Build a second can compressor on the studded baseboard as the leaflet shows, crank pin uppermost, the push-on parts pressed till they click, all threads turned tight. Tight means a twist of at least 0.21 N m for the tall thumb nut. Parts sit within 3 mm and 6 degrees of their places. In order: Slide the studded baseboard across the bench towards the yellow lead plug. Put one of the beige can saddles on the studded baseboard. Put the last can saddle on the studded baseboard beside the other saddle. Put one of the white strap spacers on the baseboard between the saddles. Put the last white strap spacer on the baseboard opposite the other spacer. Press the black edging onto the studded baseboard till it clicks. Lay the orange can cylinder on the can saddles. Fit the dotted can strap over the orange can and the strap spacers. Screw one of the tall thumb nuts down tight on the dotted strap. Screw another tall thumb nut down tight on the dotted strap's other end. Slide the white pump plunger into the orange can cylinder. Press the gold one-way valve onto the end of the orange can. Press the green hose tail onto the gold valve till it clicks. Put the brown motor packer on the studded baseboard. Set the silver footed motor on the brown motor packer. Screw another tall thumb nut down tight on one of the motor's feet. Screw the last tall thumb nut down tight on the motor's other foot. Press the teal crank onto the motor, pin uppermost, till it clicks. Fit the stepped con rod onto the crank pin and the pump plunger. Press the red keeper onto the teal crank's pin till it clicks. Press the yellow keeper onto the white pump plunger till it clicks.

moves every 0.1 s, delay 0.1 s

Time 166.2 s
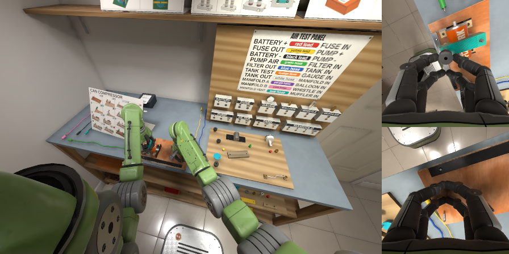C548 R483680347499600500413499549000t518496645i518505645m482505645r482496645e520621280 L437657350500600500555500584024t519520647i518480646m482493646r482510645e448620278

Ri500464475m500466476 L502501504500471500500t500503500i500497500m500497501r500503501
Rm500465476 L501500507500460500500t500508500i500492500m500489500r500512500
R502513498 L500500509500450500500t500508499i500493500m500484500r500513500
Rr500535476 L499500509500444500500t500505500i500497500r500510500e499492506
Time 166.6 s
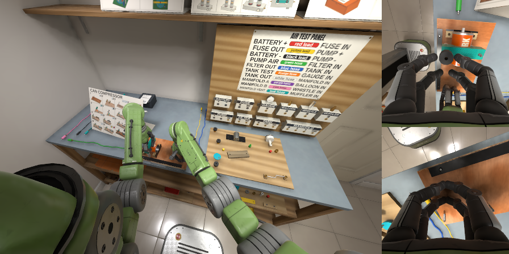C548 R483680347499600500413499549000t518496645i518505645m482505645r482496645e520621280 L437657352500600500510500599035t519526647i518475646m482486646r482518646e448617279

L498500509500441500500t500499500i500501500e499497507
L496500509500441500500t500496500i500503500e498498508
L495501508500441500500t500495500m500499500e498498507
L493500506500441500500t500497500e498498506
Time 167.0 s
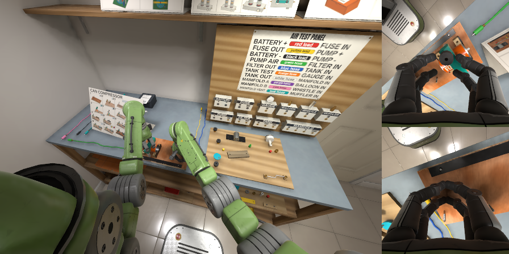C548 R483680347499600500413499549000t518496645i518505645m482505645r482496645e520621280 L436657355500600500432500573035t519526646i518475646m482475646r482524646e447615282

L492500504500442500500m500501500r500499500e497498504
L491500503500442500500e497498503
L491501501500441500500e497500501
L491501499500441500500e498500499
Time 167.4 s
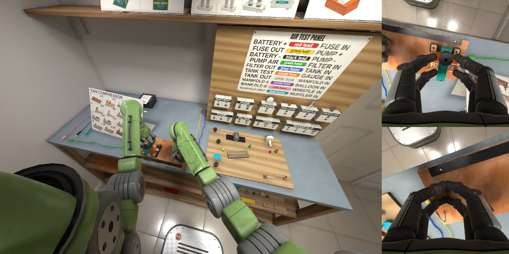C548 R483681347499600500413499549000t518496645i518505645m482505645r482496645e520621280 L433657357500600500400500497032t519524646i518476646m482476646r482524646e446614284

L492500497500441500500e498500498
L493500495500441500500e499502497
L494501494500442500500e499503496
L495501493500442500500e500503494
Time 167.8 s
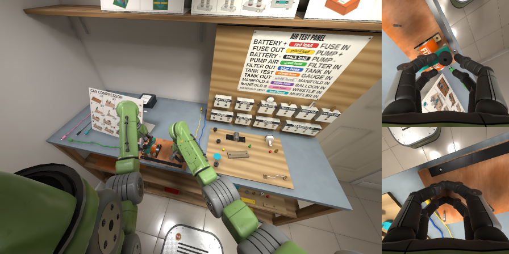C548 R483681347499600500413499549000t518496645i518505645m482505645r482496645e520621281 L430657355500600500438500422032t519524646i518476646m482476646r482524646e445614283

L497500492500442500500e500502493
L500500492500441500500e501502492
L501500492500441500500e501502492
L503501492499441500500e502503492
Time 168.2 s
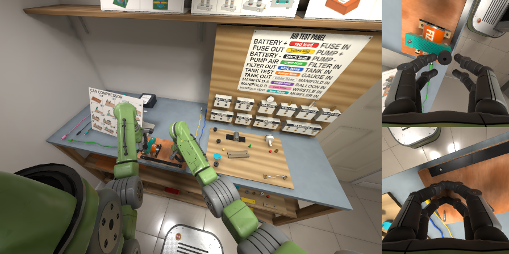C548 R483680347499600500413499549000t518496645i518505645m482505645r482496645e520621281 L429657352500600501518501402032t519524646i518476646m482476646r482524646e445615280

L505500493500441500500e502503493
L506500495500441500500e502502494
L507501496500441499500e502501495
R503513498500500499500 L508501498500441499500e502501496
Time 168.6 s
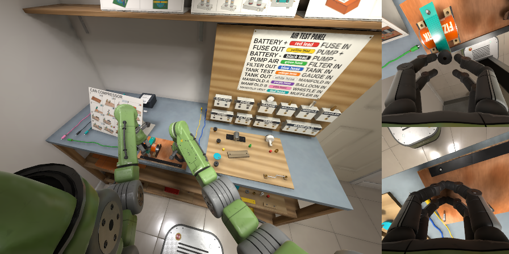C548 R483680347499600500413499549000t518496645i518505645m482505645r482496645e520621281 L431656349500600500586501449032t519524646i518476646m482476646r482524646e446616277

L509501499499442500500e503500498
L508500500499450500500e502499499
Rt500526484 L506500501500463500500e501498499
L503500502500479500500e501499499
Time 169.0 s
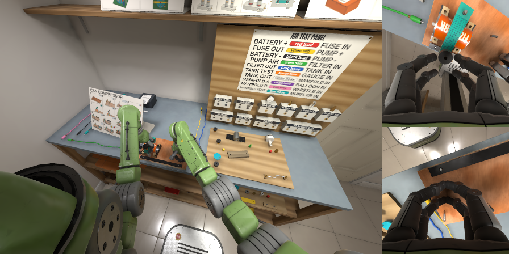C548 R483680347499600500413499549000t518496645i518505645m482505645r482496645e521621280 L434657348500600500597500524032t519524646i518476646m482476646r482524646e447616276

L501500501500492500500
hold
hold
hold
hold
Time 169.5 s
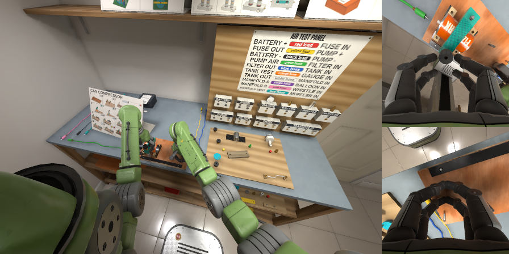C548 R483681347499600500413499549000t518496645i518505645m482505645r482496645e521621280 L435657348500600500594500535032t519524646i518476646m482476646r482524646e447616276

L501501501
L501501502
L500501502
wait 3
Lt500496500i500505500m500504500r500496500
L500501501500502500500i500509500
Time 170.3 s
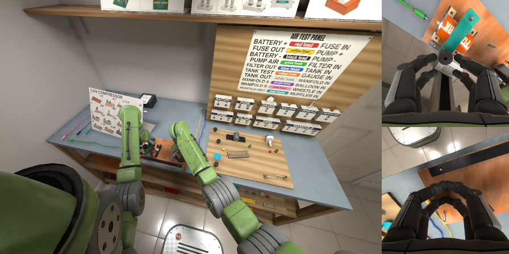C548 R483681347499600500413499549000t518496645i518505645m482505645r482496645e521621280 L435657348500600500594500535032t519524646i518476646m482476646r482524646e447616276

L500501500500504500500t500496500i500504500m500504500
L500500500500505500500t500496500i500499500m500504500r500496500
L499500500500508500500t500501500m500504500
L498501500500513500500t500501500m500504500r500496500
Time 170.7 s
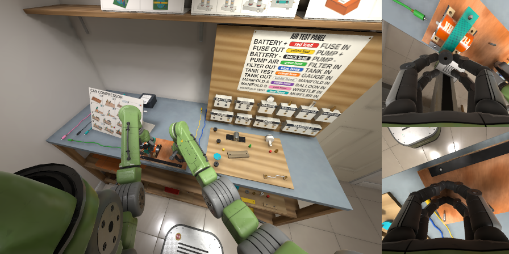C548 R483681347499600500413499549000t518496645i518505645m482505645r482496645e521621280 L435657348500600500595500531024t519520647i518479647m482481646r482519646e447617276

L496501500500523500500t500495499i500506499m500504499r500496499
L495500501500533500500t500487495i500517494m500514494r500486494
L493500502500544500500t500480492i500527489m500523489r500477489
L492500503500553500500t500479491i500528487m500522489r500478489
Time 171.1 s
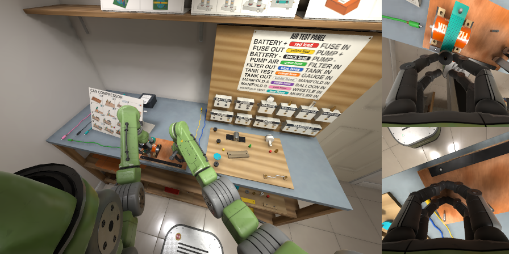C548 R483681347499600500413499549000t518496645i518505645m482505645r482496645e520621280 L433657348500600500600500499022t519519646i518481646m482488645r482513644e447618276

L492500505500558500500t500479491i500529487m500516492e497502507
L493500506500558500500e497498507
L495500507500558501500r500485493e498497507
L496500509500558501500e498497507
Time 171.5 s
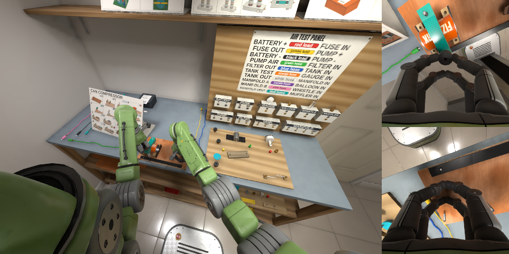C548 R483681347499600500413499549000t518496645i518505645m482505645r482496645e521621280 L430658350500600500569500427020t519518646i518482646m482495642r482505641e446620279

L498500510500559500500e498497508
Re501506498 L500500510500559500500e498495507
L502500510500559500500t499480492i500527488m500514493r500486493e499496507
L504499509500559500500e500497507
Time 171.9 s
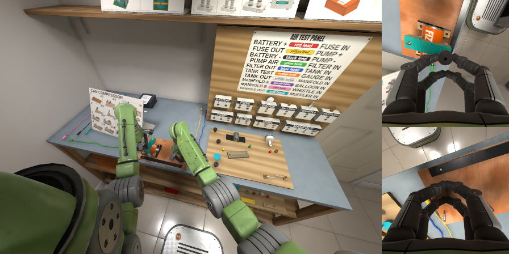C548 R483681347499600500413499549000t518496645i518505645m482505645r482496645e521622280 L428658353500600500490500400020t519517646i518482646m482495642r482505642e445618282

L505500508500559500500t500481492i500526488m500513493r500487493e501498506
Re501505498 L507500507500558500500t500482492i500525489m500512494r500488494e501497504
L508500505500559500500t500483493i500524490m500511495r500490495e502498504
L509500504500559500500i500523490m500510495e502501503
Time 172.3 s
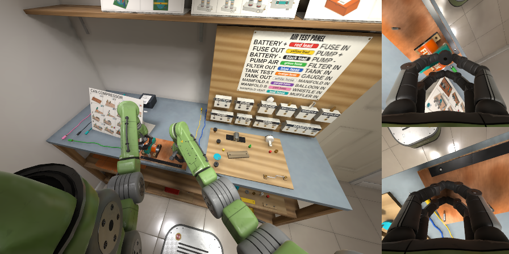C548 R483681347499600500413499549000t518496645i518505645m482505645r482496645e521622280 L430658356500600500418500442020t519517646i518482646m482494642r482505642e445617284

L509500502500559500500t500484493r500491495e503501501
L509500500500558500500i500522491r500491496e503500498
L509500497500558500500t500484494m500509496r500492496e503500497
L508500496500558500500e503502496
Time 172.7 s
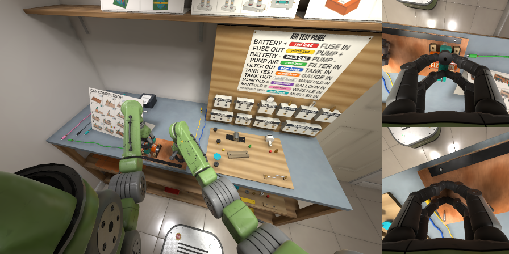C548 R483681347499600500413499549000t518496645i518505645m482505645r482496645e521622280 L434658357500600500403500524020t518517646i518481646m482494642r482506642e446617285

L507500494500559500500e502503495
L506500493500559500500t500485494i500521491e502503494
L504500492500559500500i500521492m500508496r500493497e502502493
L502500491499558500500i500520492e501501492
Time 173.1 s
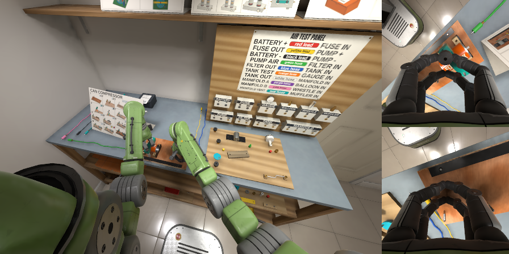C548 R483680347499600500413499549000t518496645i518505645m482505645r482496645e520622280 L437657355500600500454500589020t518518647i518482646m482494642r482506642e447618282

L500500491499558500500m500507496e500503492
Re501505498 L498500492500556500500e500508495
L497500494500545500500t500486494i500519492m500507497r500494497
L498500496500531500500
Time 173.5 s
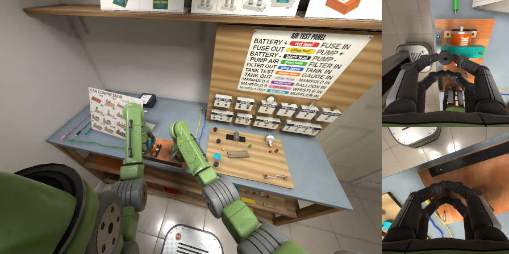C548 R483680347499600500413499549000t518496645i518505645m482505645r482496645e520621280 L437657351500600500535500594020t518518647i518482646m482494642r482506642e448619279

L499500498499516500500
Lt500485494r500493497
hold
hold
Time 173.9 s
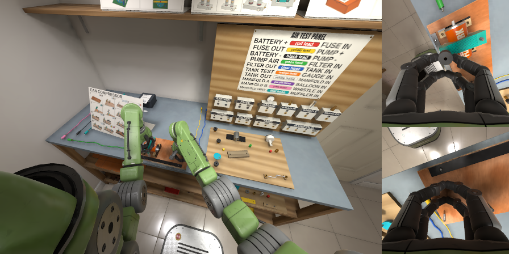C548 R483680347499600500413499549000t518496645i518505645m482505645r482496645e521621280 L437657350500600500561500579020t519518647i518482646m482494643r482506642e448621279

L500500501500498500500t500492497i500510496m500504498r500496498
L500500501500495500500t499500500i500501500m500501500r500499500
L501500501500491500500t500501500i500499500m500499500r500501500
L501500502500486500500t500501500i500499500m500498500r500502500
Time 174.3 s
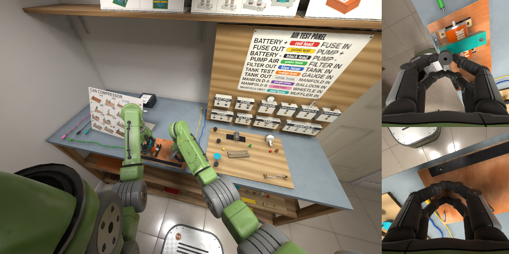C548 R483680347499600500413499549000t518496645i518505645m482505645r482496645e520621280 L437657350500600500558500581022t518519647i518481646m482494643r482506643e447620279

L501500504500477500500t501502500i500498500m500498500r500502500
L502500506500467501500t500502500i500497500m500497500r500503500
L502500507500456500500t500505499i500495500m500489502r500511502
L501500509500447500500i500497500m500488503r500512503
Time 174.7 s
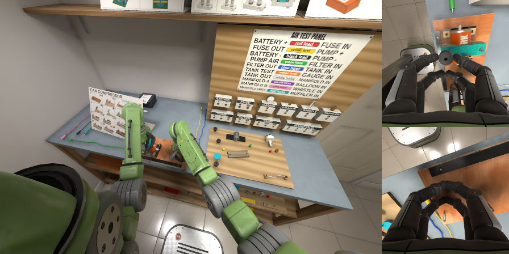C548 R483680347499600500413499549000t518496645i518505645m482505645r482496645e520621280 L437657351500600500529500596027t519522647i518479647m482491643r482509643e448618280

L498500509500443500500t500501500i500499500m500489503r500511503
Re501504498 L497500509500442500500m500493502r500507502e499494506
L496500508500441500500r500504501e498497506
L494500507500441500500e498498506
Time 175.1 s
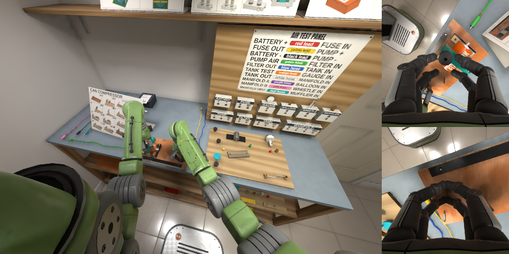C548 R483680347499600500413499549000t518496645i518505645m482505645r482496645e520621280 L437656355500600500451500587032t518524647i518476647m482479646r482521646e447614282

L492501505500441500500r500502500e497498504
L492501504500441500500m500499500e497498503
L492500502500441500500e497499502
L491500500500441500500e497500500
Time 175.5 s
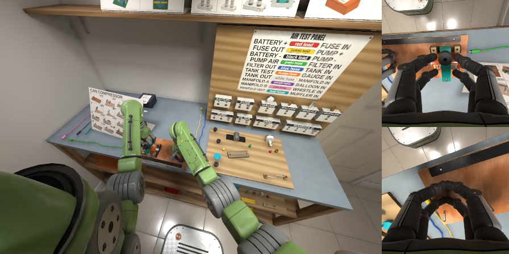C548 R483680347499600500413499549000t518496645i518505645m482505645r482496645e521621280 L434657357500600500402500520032t518524647i518476647m482477647r482524646e446614284

L491500498500442500500e498501499
L493500497500442500500e498502497
L494500495500441500500e499502496
L495500493500441500500e499501494
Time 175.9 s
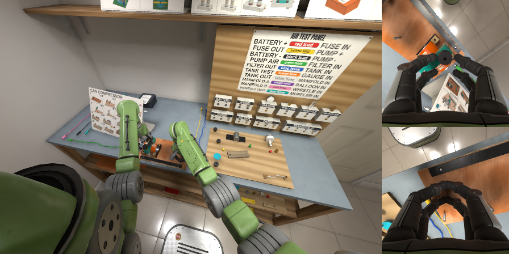C548 R483680347499600500413499549000t518496645i518505645m482505645r482496645e521621280 L430657356500600500421500439032t518524647i518476647m482476647r482524646e445614283

L496500492500442500500e500502493
L498501492500441500500e500503492
L500500492500441500500e501504493
L502500492499441500500e502503493
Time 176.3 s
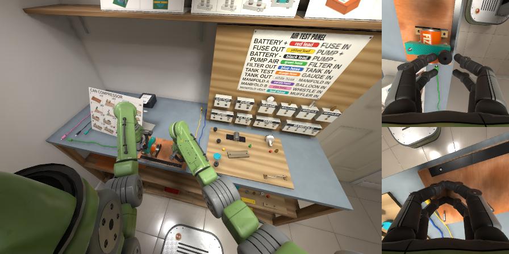C548 R483680347499600500413499549000t518496645i518505645m482505645r482496645e521621280 L428657353500600501494501400032t518524647i518476647m482476647r482524646e445614280

Re501505497 L504500492499441500500e502504494
Re501503497 L506501493500441499500e502505494
L507501495500441500500e503503493
L509501497500442500500e503501495
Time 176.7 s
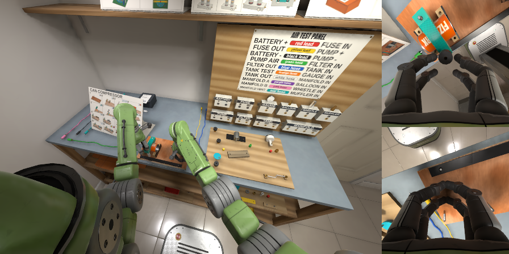C548 R483680347499600500413499549000t518496645i518505645m482505645r482496645e521620280 L430656349500600500572500431032t518524647i518476647m482476647r482524646e446616278

L509500499500442500500e503500496
L509500499500443499500e502499497
L507500501500455499500e502499499
L505500502500470500500e501499500
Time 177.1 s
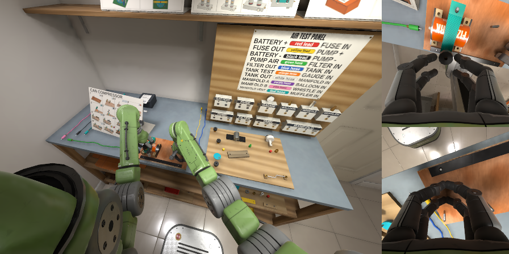C548 R483680347499600500413499549000t518496645i518505645m482505645r482496645e521620280 L433657348500600500600500508032t518524647i518476647m482476647r482524646e447616276

L502500502500485500500
L501500501500495500500
hold
hold
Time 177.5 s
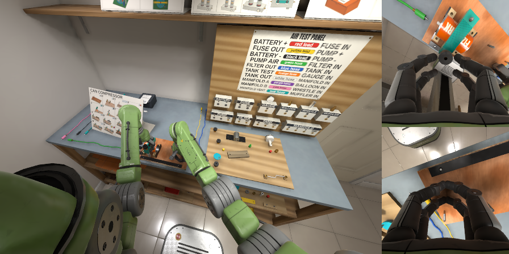C548 R483680347499600500413499549000t518496645i518505645m482505645r482496645e521621280 L435657348500600501593500536032t518524647i518476647m482476647r482524646e447616276

Lt500497500i500503500m500503500r500498500
L500500501500502500500t500494500i500505500m500505500r500496500
L499500500500504500500i500505500
L499501500500505500500t500494500i500505500m500505500r500496500
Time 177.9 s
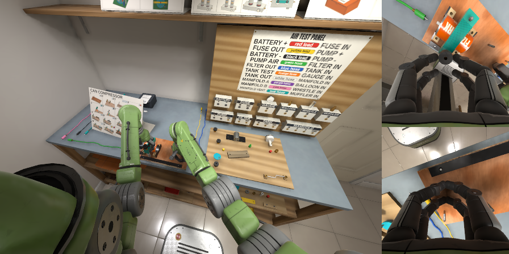C548 R483680347499600500413499549000t518496645i518505645m482505645r482496645e521621280 L435657348500600501594500534025t518520647i518479647m482479647r482522646e447616276

L499501500500508500500t500499499i500505500m500505500r500496500
L498501500499514500500i500501500r500496500
L496501500499523500500t500497499i500502499m500501500r500499500
L495501501500532500500t500489497i500512496m500510496r500491497
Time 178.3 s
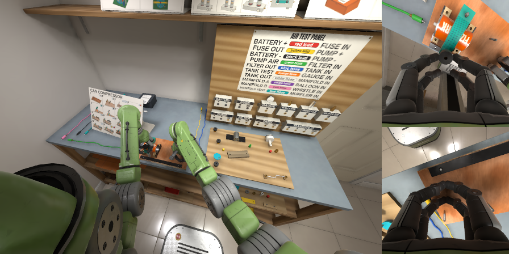C548 R483680347499600500413499549000t518496645i518505645m482505645r482496645e520621280 L434657348500600500598500518024t519520647i518481647m482484647r482517646e447617276

L493500502500544500500t500482493i500523490m500520490r500481491
L492500503500553500500t500477490i500530485m500526486r500474487
L492500505500558500500i500529486m500517491r500483491e497503506
L493500506500558500500t500480491i500527487m500512494r500487494e497499507
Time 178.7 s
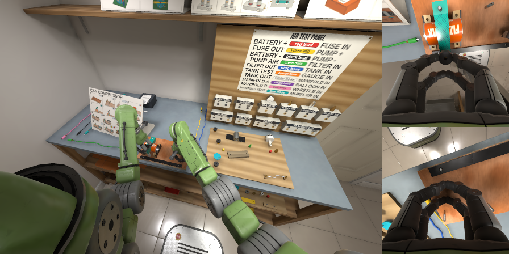C548 R483680347499600500413499549000t518496645i518505645m482505645r482496645e520621280 L431657349500600500588500453020t519518647i518482646m482496641r482507642e446619278

L494500507500558500500t500481492i500526488m500511495r500488495e498497507
L496500509500558500500i500525489m500510495r500489495e498497508
Re501509498 L498500509500559500500t499482492m500510495r500490495e498495507
L499500510501559500500t499482493i500524490e499495506
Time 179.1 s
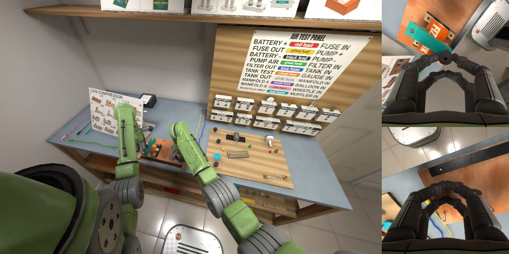C548 R483681347499600500413499549000t518496645i518505645m482505645r482496645e521621280 L429657352501600500523499403020t519518647i518482646m482496642r482507642e445619281

L502500510501559500500t500483493m500509496r500491496e500497506
L503500509500559500500i500523490e500497507
L505500508500559500500e501498506
L507500507500559500500e502499504
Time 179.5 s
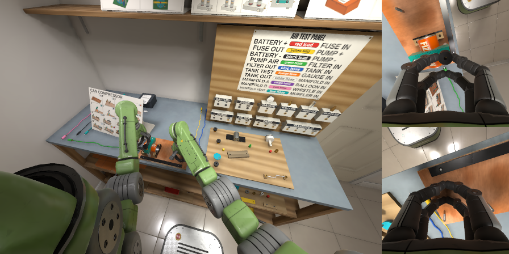C548 R483680347499600500413499549000t518496645i518505645m482505645r482496645e521621280 L429657355501600499441500419020t519518646i518482646m482495642r482507642e445617284

L508500505500559500500e502499503
L509500503500559500500t499484494i500522491m500508496r500492496e503499501
L509500501500558500500e503500499
L509500500500558500500e503501499
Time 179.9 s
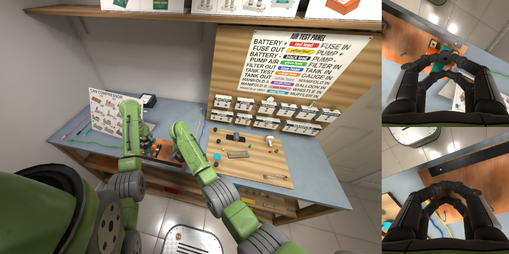C548 R483681347499600500413499549000t518496645i518505645m482505645r482496645e520621280 L433657357500600499400500492020t518518647i518482646m482495642r482507642e446616285

L509500498500559500500e503502496
L508500496500559500500t500485494m500507497r500493497e503502495
L507500494500559500500i500521491e502502493
L505500493500558500500e502502492
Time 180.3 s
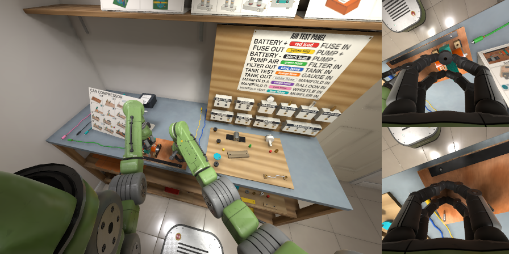C548 R483680347499600500413499549000t518496645i518505645m482505645r482496645e520621280 L436657356500600500428500570020t518518647i518482647m482495642r482507642e447617284

L503500492500558500500t501486494m500506497r500494497e501503492
L502500492500559500500i500520492e501503492
L500500491499558500500
L498500492499556500500
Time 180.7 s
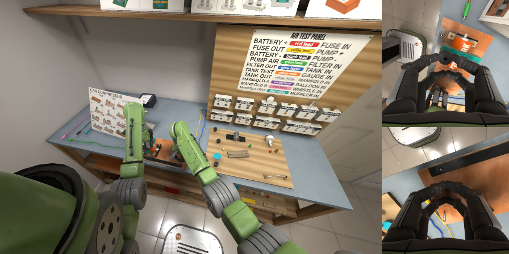C548 R483680347499600500413499549000t518496645i518505645m482505645r482496645e520621280 L437657352500600500506500600020t519518647i518482647m482495642r482507642e448618280

L497500494500544500500
L497500496500531500500t499484494i500522491m500507496r500492496
L498500499500516500500m500508496
L499500500
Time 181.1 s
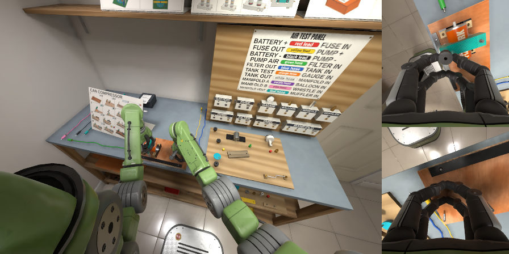C548 R483680347499600500413499549000t518496645i518505645m482505645r482496645e520621280 L436657350500600500559500581020t519518647i518482647m482495642r482507642e448621279

hold
hold
L500500501499498500500t500492497i500511496m500504498r500496498
L501500501499495500500t501500500i500501500m500501500r500499500
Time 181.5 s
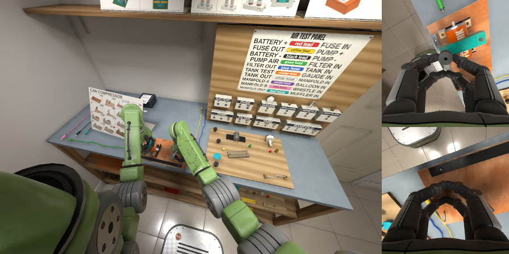C548 R483680347499600500413499549000t518496645i518505645m482505645r482496645e520621280 L436657350500600500560500580020t518518647i518482647m482495642r482507642e447621279

L501500501500491500500t500501500i500499500m500499500r500501500
L501501502500486500500t500501500i500499500m500498500r500501500
L501501504500477500500t500502500i500498500m500498500r500502500
L502500506500468500500t500502500i500497500m500497500r500503500
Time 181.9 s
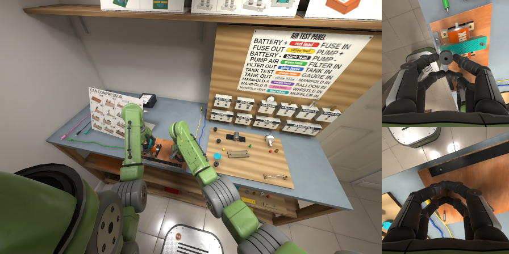C548 R483680347499600500413499549000t518496645i518505645m482505645r482496645e520621280 L437657351500600500546500589024t518521647i518480647m482494642r482509643e448620279

L502500507500456500500t500505499i500495500m500489502r500509502
L501500509500446500500t500504499i500497499m500487503r500511502
L499500509500442500500t500501500i500498500m500488503r500510503
Re501504498 L497500509500442500500m500492502r500507502e499495506
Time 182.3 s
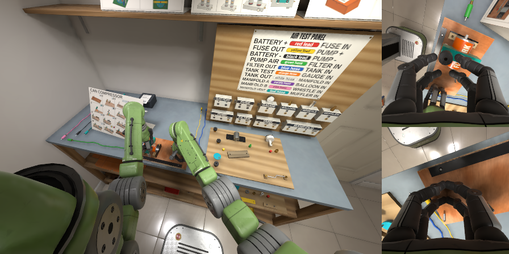C548 R483680347499600500413499549000t518496645i518505645m482505645r482496645e521621280 L437657354500600500481500598033t518525646i518476646m482483645r482518644e448616281

L496501508500441500500e498498507
L494501507500441500500m500497501r500503501e498499506
L493500505500442500500e498498505
L492500504500442500500e497499504
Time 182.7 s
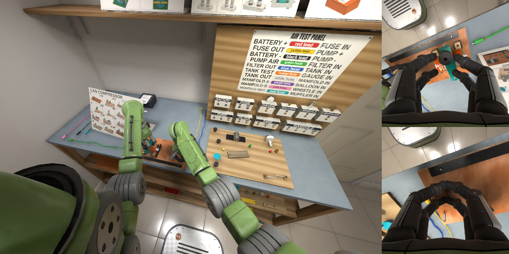C548 R483680347499600500413499549000t518496645i518505645m482505645r482496645e520621280 L435657356500600500413500550033t518524647i518475647m482477646r482523646e447614283

L492500502500441500500e497499503
L491501500500441500500e497500500
L491500498500442500500e498500499
L492500496500441500500e498501497
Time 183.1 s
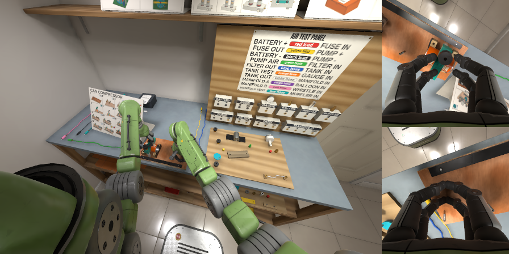C548 R483680347499600500413499549000t518496645i518505645m482505645r482496645e521621280 L431657357500600500406500467033t518524647i518475647m482476646r482524647e446614284

L494500495500441500500e499501496
L495500494499441500500e499502495
L497500493499441500500e500502493
L498501492500442500500e501503492
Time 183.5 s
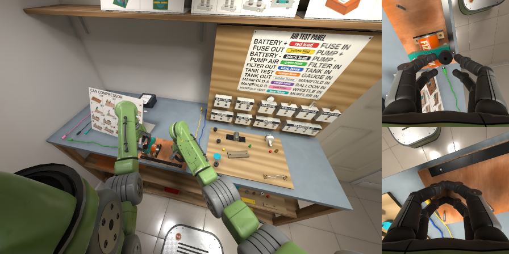C548 R483680347499600500413499549000t518496645i518505645m482505645r482496645e521621280 L429657354500600500464500407033t518524647i518475647m482476646r482524647e445614282

L500501491500442500500e501504491
L502500492500441500500e502504492
L504500493499441500500e503503493
L506501493499441500500e503502493
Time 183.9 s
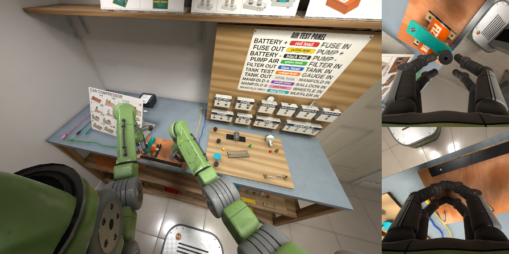C548 R483680347499600500413499549000t518496645i518505645m482505645r482496645e521621280 L429656351500600501546501411033t518524647i518475647m482476646r482524647e445615279

Re501504497 L507500495500441500500e503504495
L508500496500441500500e503503495
L509500498500441500500e502501497
L509501500500444500500e502497498
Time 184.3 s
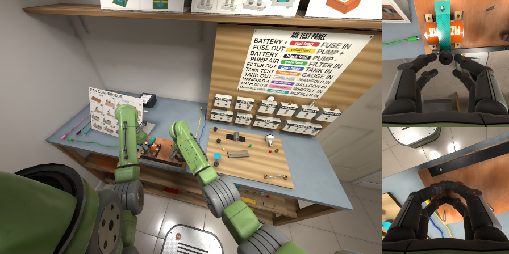C548 R483680347499600500413499549000t518496645i518505645m482505645r482496645e521620280 L432656348500600500597500477033t518524647i518475647m482476646r482524647e447616277

L507501501500455500500e502497499
L505500501500470500500e501499501
L502501501500484500500e500501500
hold
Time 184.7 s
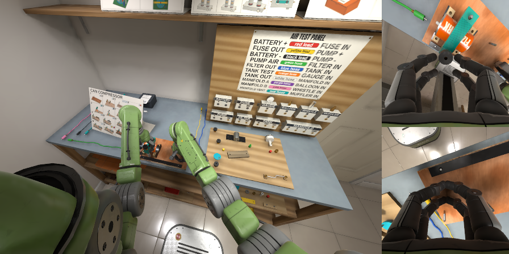C548 R483680347499600500413499549000t518496645i518505645m482505645r482496645e520620280 L434657348499600500594500534033t518524647i518475647m482476646r482524647e447616276

L500500501
hold
Lt500496500i500503500m500502500r500497500
L500500501500501500500t500494500i500506500m500505500r500495500
L500500501500502500500t500494500r500495500
